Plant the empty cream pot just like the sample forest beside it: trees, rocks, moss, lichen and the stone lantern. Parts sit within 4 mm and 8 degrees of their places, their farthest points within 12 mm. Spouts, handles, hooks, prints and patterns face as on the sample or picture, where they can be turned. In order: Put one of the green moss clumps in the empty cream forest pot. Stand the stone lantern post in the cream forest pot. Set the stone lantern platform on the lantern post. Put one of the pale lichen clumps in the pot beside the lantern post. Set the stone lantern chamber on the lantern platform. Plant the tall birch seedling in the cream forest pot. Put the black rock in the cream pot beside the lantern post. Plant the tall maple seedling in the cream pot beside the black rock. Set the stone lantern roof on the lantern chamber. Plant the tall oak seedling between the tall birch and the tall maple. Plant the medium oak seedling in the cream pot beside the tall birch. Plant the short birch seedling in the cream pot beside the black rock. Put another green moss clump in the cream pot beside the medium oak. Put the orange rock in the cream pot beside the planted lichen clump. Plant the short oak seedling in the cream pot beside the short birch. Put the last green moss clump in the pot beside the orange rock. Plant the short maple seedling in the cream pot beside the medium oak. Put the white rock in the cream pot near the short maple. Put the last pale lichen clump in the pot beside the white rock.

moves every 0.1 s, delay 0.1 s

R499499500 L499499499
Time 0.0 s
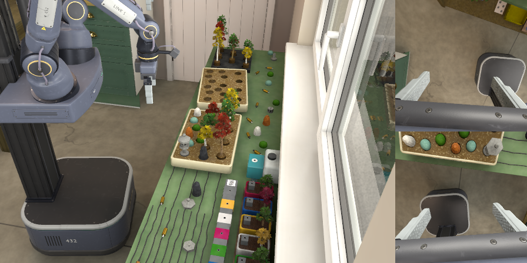C537 R459674534500600500502500400110e407562510 L441653696500600500503500400110e379560664

R500498500500500499500 L500500495500500499500
R501496501500500497500 L503502489
R503492503500500493500 L507504477500500497500
R505488507500500489500 L511507464500500495500
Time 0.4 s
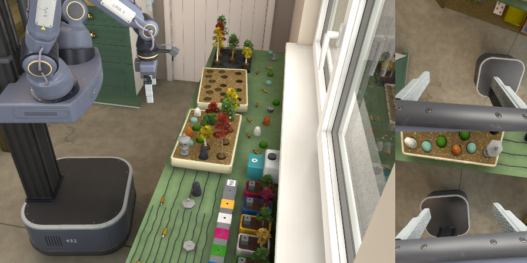C537 R459673534503600500502500400110e406561510 L443654693501600500503500400110e379560664

R506485509500500487500 L513509454500500494500
R506483509501500486500 L515510450500500493500
R506486507501500489500 L516510449500500493500
R504490505500500492500 L516509448500501493500
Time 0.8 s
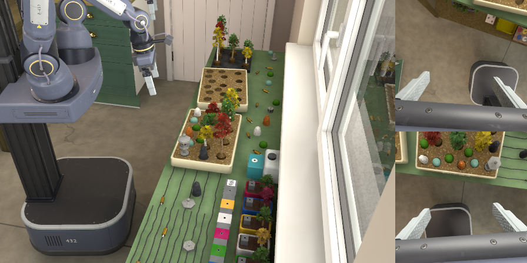C537 R462666538522598501502500400110e397558509 L450659672511599500503500400110e378559662

R502495502 L516509449500501493500
R500497500500500498500 L515509449500500493500
L515509450499500493500
L515509451499500493500
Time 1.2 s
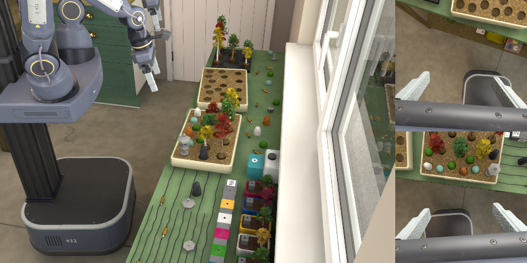C537 R463665539526597501502500400110e396558509 L457663651520598501502500400110e382559662

R499500500 L512507460500500494500
L507505472500500496500
L503502485
hold
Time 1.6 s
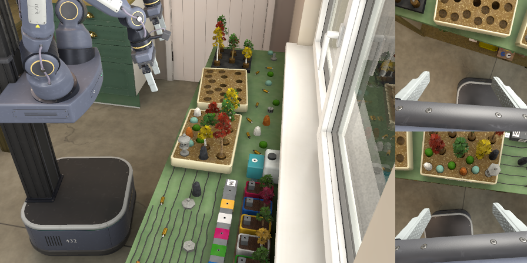C537 R463665539526597501502500400110e396558509 L461665639526597501502500400110e388560660

hold
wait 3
R499499500 L499499500
R498499500
hold
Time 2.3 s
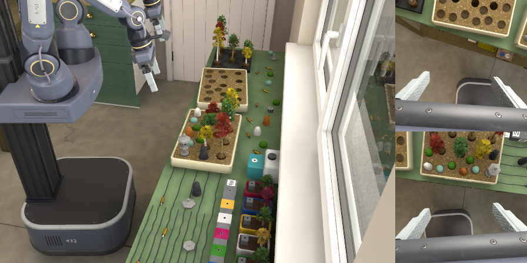C537 R463665539526597501502500400110e396558509 L461665639526597501502500400110e388560660

L499499500
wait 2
B503502498
B509509494
B519518489
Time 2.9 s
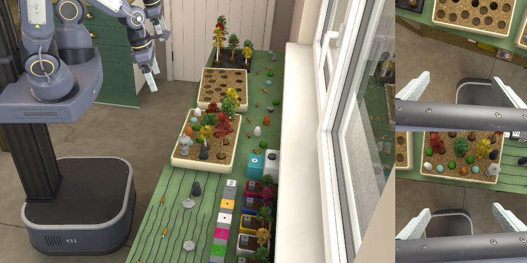C537 R463665539526597501502500400110e396558510 L461665639526597501502500400110e390560661

B528526484
B537533479
B543538475
R500499500 B548543472
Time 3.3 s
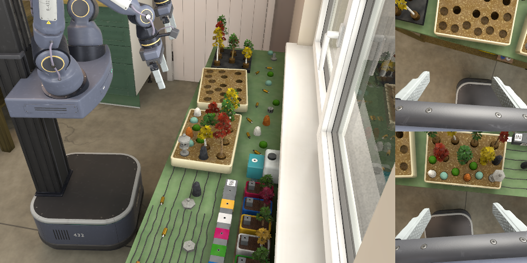C537 R471665544526597500498500400110e403558517 L474665644526597500498500400110e402560669

B549544470
B551545469
B550544471
B546541474
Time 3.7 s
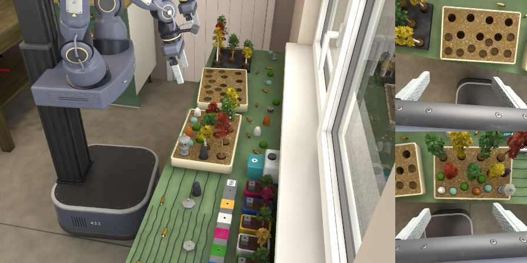C537 R488665553526597497490500401110e417558532 L499665652526597497489500401110e429560683

B540536476
B532529480
B523522486
B513513492
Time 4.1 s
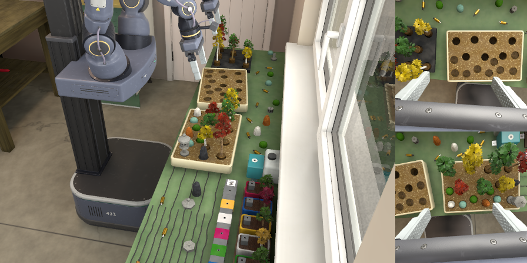C537 R504665560525597495482500402110e432558544 L522665658525597495482500402110e456560694

hold
hold
hold
hold
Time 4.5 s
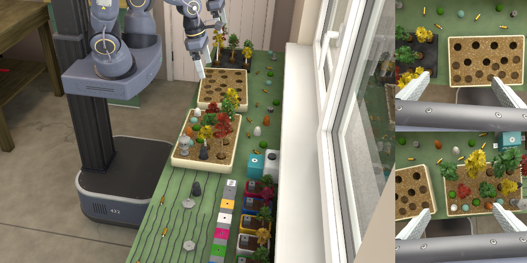C537 R505665560526597495481500402110e433558545 L524665658525597495481500402110e457560695

hold
hold
hold
R504503504500500500460 L504502506500500500460
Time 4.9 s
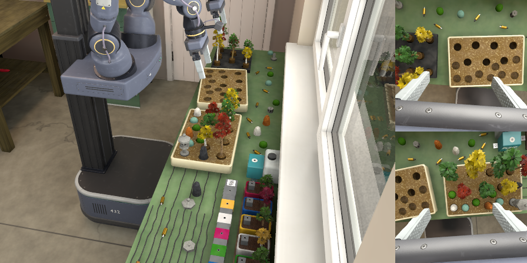C537 R506665560525597495481500402110e433558545 L524665659525597495481500402110e458560695

R512508509500500500460 L511505514500500500460
R524515517500498498460 L522510527500500500460
R533520522499496497500 L529513536500500499500
R538523527499495496500 L534515541500500497460
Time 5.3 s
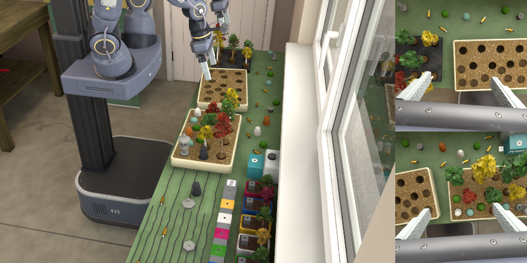C537 R514671566527596496484500401110e445560550 L532669668525597495481500402090e463562696

R541524529499494495500 L536516542499500496460
R541524528500494495460 L537518540499500495460
R542523528500493495460 L538520539499500494464
R542523528500493494471 L539522537499500494500
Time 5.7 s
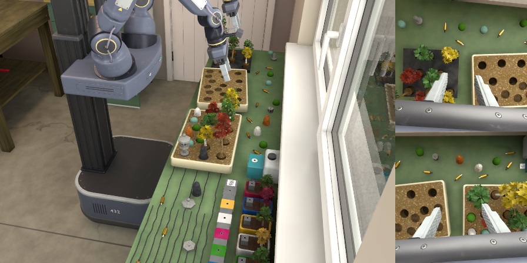C537 R531681578533594497492500400070e463568559 L548677685531595494481500402033e472569702

R542524528500493494500 L539523536499499494500
R541524526500494494500 L538524534499499494500
R542525526500494494500 L539526533499500494500
R543526526500493495500 L540528533499500494500
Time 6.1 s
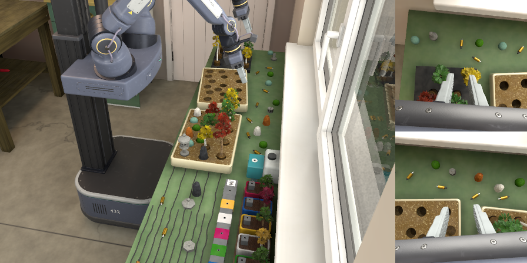C537 R549691590540592500501500400042e477579569 L564687700538592492481500402026e483581710

R542526526500493495500 L540529531499500495500
R541527525501494495500 L539529529500500495500
R540527524501495495500 L538530528500500495500
R539528522501495495500 L537531526499500494500
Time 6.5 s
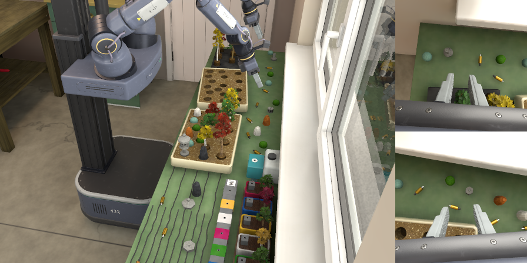C537 R566703601545589505510500401042e489594575 L580700713544589491481500402026e492598718

R536528521501495495500 L534531524499500495500
R526523514500496496500 L525525517500500496500
R515516507 L516517509
R506507502500499499500 L507507503500499498500
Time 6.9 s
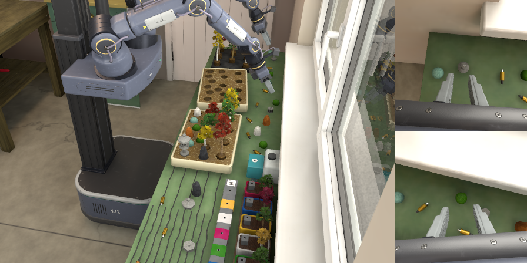C537 R577712608549587507515500401042e495607578 L590710721548587491481500402026e496613721

hold
hold
hold
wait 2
L499498498
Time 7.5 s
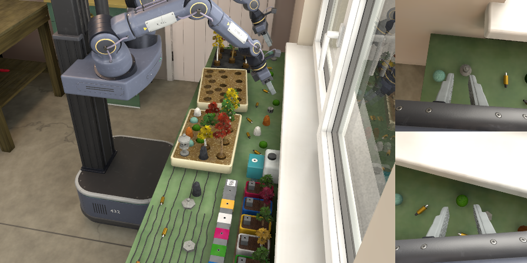C537 R578714608549587508516500401042e496610578 L591712721549586491482500402026e498616721

R499499498 L500498497
hold
hold
R498499500
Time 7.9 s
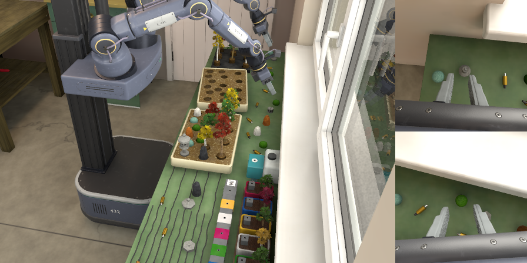C537 R578714607549587508516500401042e496610578 L592711720549587491482500402026e498616721

hold
R500502500
R504508500
R508516500
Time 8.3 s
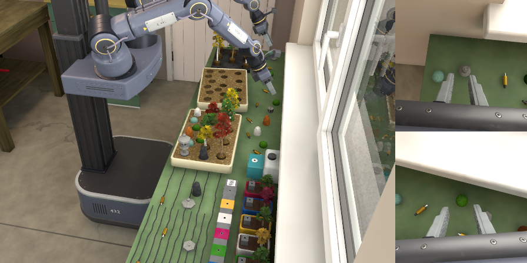C537 R578715608549587508516500401042e496612578 L592711721549586491482500402026e498616721

R513522501
R513523502501500499497
R510519501
R507513501
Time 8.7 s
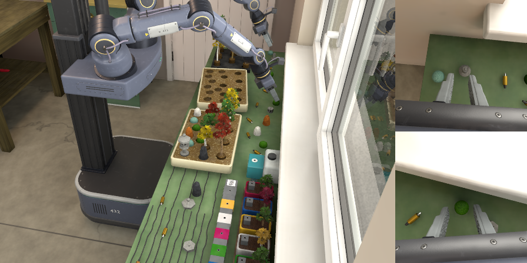C537 R583724609549587508516500401042e499623579 L592711721549587491482500402026e498616721

R506511500500500500500
R504509500500500500497
hold
R499499500500500500497
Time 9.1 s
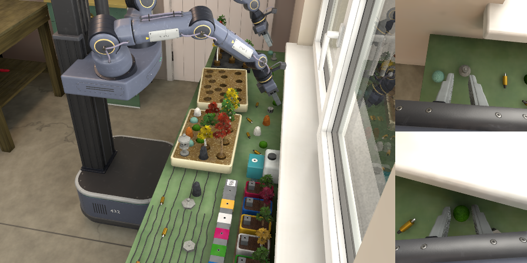C537 R586728609549587508516500401036e500629579 L592711721549587491482500402026e498616721

hold
R499499500500500500497
hold
R499499500500500500497
